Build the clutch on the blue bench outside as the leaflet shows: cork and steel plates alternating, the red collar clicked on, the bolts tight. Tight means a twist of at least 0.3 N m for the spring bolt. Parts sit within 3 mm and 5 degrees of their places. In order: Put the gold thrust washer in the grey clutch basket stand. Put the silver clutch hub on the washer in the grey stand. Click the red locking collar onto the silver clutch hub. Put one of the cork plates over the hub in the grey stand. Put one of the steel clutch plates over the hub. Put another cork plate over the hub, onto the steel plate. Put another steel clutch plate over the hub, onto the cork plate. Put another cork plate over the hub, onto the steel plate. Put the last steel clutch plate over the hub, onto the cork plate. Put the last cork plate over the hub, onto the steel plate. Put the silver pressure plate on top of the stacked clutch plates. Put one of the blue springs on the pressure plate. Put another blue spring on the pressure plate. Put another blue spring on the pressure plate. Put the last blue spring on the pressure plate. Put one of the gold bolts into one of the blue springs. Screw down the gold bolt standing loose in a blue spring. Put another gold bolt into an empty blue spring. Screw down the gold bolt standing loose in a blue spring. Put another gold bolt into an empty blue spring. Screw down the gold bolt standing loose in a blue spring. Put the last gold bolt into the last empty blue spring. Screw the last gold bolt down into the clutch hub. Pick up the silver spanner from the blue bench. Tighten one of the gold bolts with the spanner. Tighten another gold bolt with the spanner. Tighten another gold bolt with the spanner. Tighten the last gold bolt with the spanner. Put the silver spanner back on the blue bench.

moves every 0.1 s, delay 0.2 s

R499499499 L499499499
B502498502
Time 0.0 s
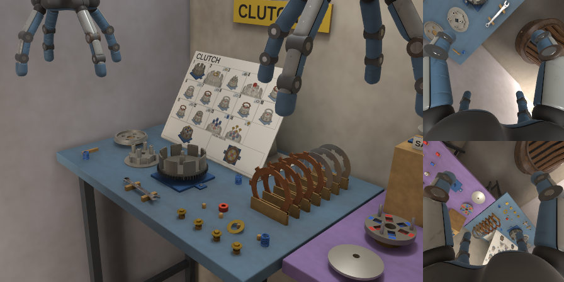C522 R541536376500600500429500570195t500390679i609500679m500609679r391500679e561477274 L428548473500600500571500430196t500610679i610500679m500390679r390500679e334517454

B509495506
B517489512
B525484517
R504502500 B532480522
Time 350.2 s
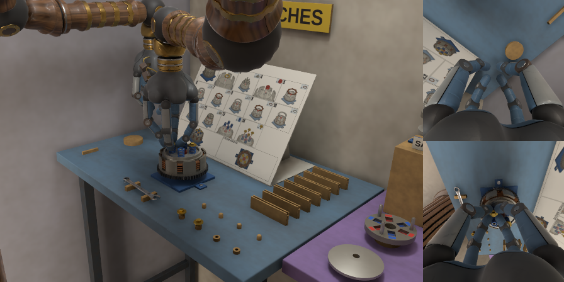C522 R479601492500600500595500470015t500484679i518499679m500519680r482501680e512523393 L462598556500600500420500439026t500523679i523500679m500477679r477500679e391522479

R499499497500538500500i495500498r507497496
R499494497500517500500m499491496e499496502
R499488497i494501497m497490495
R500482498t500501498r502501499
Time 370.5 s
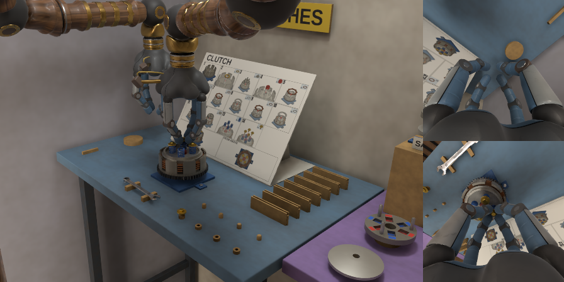C522 R486599498500600500571500571014t500484679i517501679m500517679r483500679e520509400 L462598555500600500420500439026t500523679i523500679m500477679r477500679e391522479

R500503496500550500500t500501499
R500503496500549500500r503498499
R499503496500549500500i497499498
R499503496500549500500m500495498
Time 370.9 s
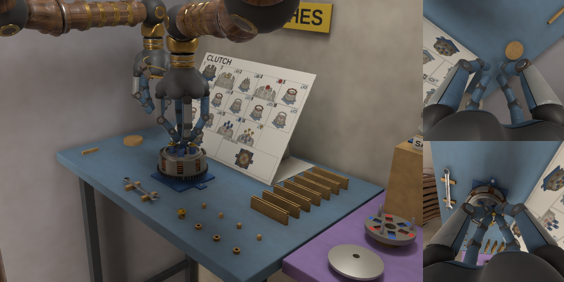C522 R486599498500600500600500505014t500484679i517500679m500517679r483500679e519510399 L462598556500600500420500439026t500523679i523500679m500477679r477500679e391522479

R499503496500549500500i496499498e490501502
R499501496500540500500e493499502
R499496497500521500500
R499494497
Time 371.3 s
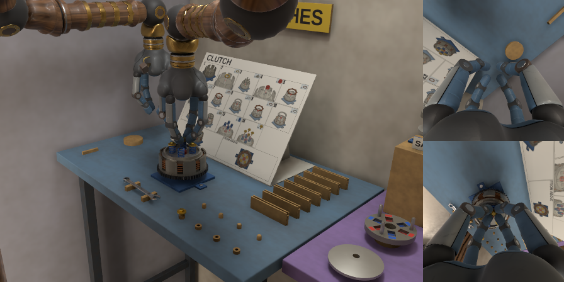C522 R486599498500600501581500442013t500484679i517499679m501517679r484500679e518512399 L462598555500600500420500439026t500523679i523500679m500477679r477500679e391522479

Ri496500498
R500498497500501500500t500499500i500501500m499501500r499501500
Rt500499501i501501501m500502501r498501501
Rm500503501
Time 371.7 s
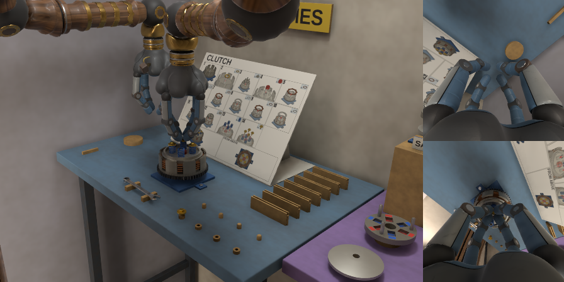C522 R486598498500600500577500437009t500485678i515499678m500513677r486499678e519512399 L462598556500600500420500439026t500523679i523500679m500477679r477500679e391522479

R500499498500490500500
R500499498500471500500i501500500
R500498498500457500500
R500498498500452500500
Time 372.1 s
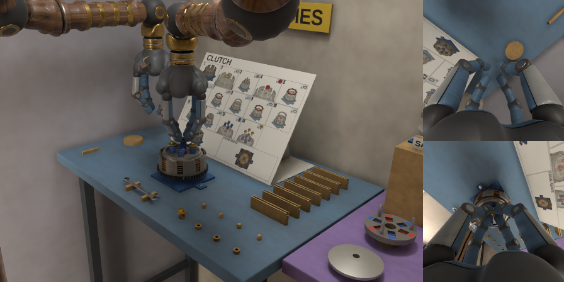C522 R486598498500600500589500454012t500484679i516500679m500516678r484499679e519511399 L462598556500600500420500439026t500523679i523500679m500477679r477500679e391522479

R500499498500451500500e497490505
R500499498500451500500
R501498498500451501500
R501499498500452501500
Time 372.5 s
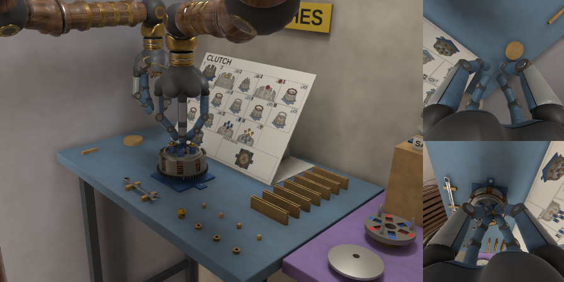C522 R486598498500600500597499525012t500484679i516500679m500516678r484499679e520509400 L462598556500600500420500439026t500523679i523500679m500477679r477500679e391522479

R501499498500452500500e496491505
R500499498500451500500
R500498498500452500500
R500498497500453500500
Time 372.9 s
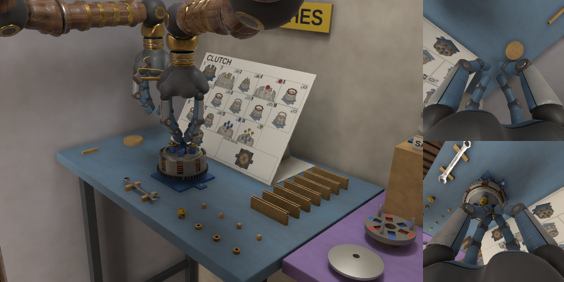C522 R486598498500600500554500584012t500484679i516500679m500516678r484499679e521507400 L462598556500600500420500439026t500523679i523500679m500477679r477500679e391522479

R500498497500453501500
R500499498500453501500e494491505
R500499498500454500500
R500498498500454500500
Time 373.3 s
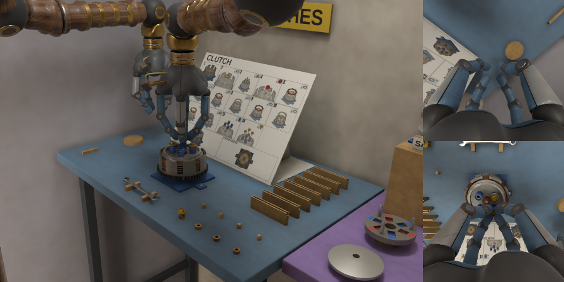C522 R486598498500600500477500597012t500484679i516500679m500516678r484499679e522506401 L462598556500600500420500439026t500523679i523500679m500477679r477500679e391522479

R500498498500453500500
R500498498500453500500
R500499498500454500500e493493504
R500499498500454500500e494490505
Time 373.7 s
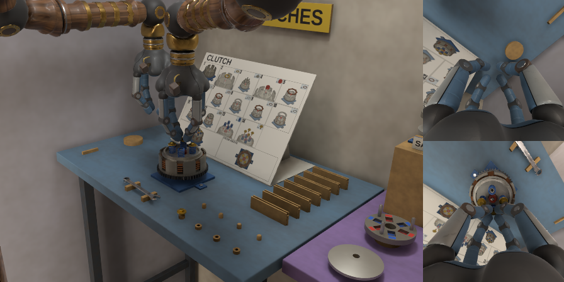C522 R486598498500600500425500566012t500484679i516500679m500516678r484499679e522504402 L462598556500600500420500439026t500523679i523500679m500477679r477500679e391522479

R501498498500453500500
R500498498500453500500
R500499497500453500500e494494503
R500499497500453500500
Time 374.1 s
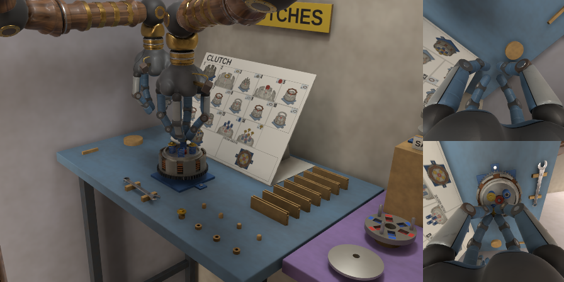C522 R486598498500600499400500501012t500484679i516500679m500516678r484499679e522502403 L462598556500600500420500439026t500523679i523500679m500477679r477500679e391522479

R500498498500454501500
R500499498500454501500
R500499498501453500500
R500498498501453500500e495495503
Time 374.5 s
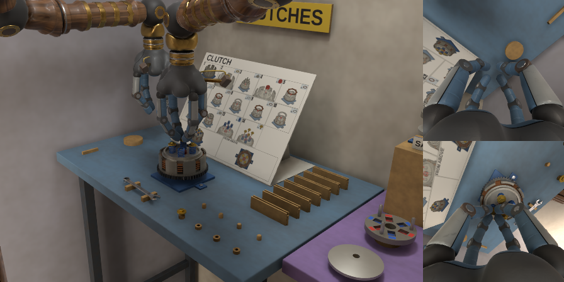C522 R486598498500600499423500436012t500484679i516500679m500516678r484500679e523501403 L462598556500600500420500439026t500523679i523500679m500477679r477500679e391522479

R500498498500454500500
R501498498500454500500
R500500497500453501500
R500502497500465501500
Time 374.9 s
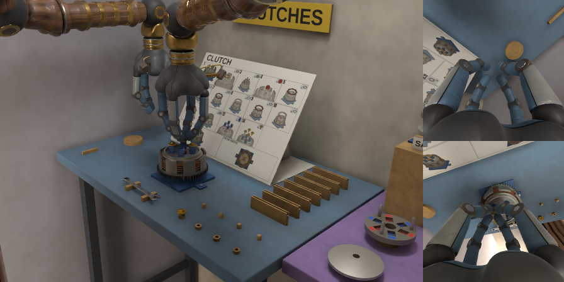C522 R486598498501600500484500401012t500484679i516500679m500516678r484500679e523499404 L462598556500600500420500439026t500523679i523500679m500477679r477500679e391522479

R500506497500485500500
R500506497500509500500
R499504497500532500500t500499500e487514495
R500504496500545500500e487518495
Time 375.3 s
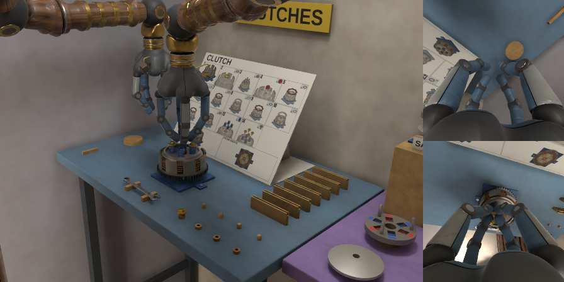C522 R486599498500600500509500400012t500485679i516500678m500516678r484500679e523500403 L462598555500600500420500439026t500523679i523500679m500477679r477500679e391522479

R500504496500549499500
R499503496500549499500i500501501m499500501
R499503496500549500500r501501500
R500503496500549500500
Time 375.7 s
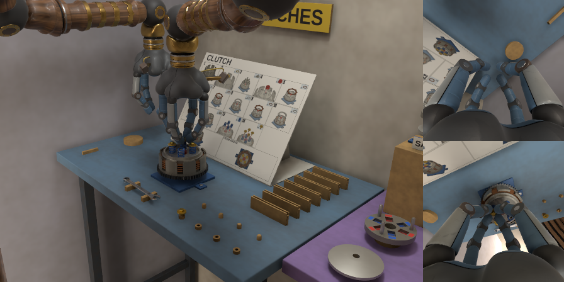C522 R486599498500600500443500418014t500483679i517499679m500517679r483500679e521505401 L462598556500600500420500439026t500523679i523500679m500477679r477500679e391522479

R500503496499549500500
R499503496499548500500r501500499e489499502
R499503496500548499500t500502499i498501499m500499499
R500502496500549499500
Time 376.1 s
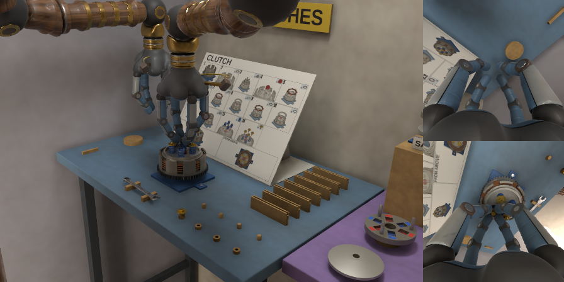C522 R486599498500600500401500484015t500482679i517500680m500517680r482500679e520507401 L462598556500600500420500439026t500523679i523500679m500477679r477500679e391522479

R499502496500549500500m500498499r502500499
R499502497500549500500i498501499r503499499
R499502497500549500500
R499502496500549500500m500497499r503499499e492499503
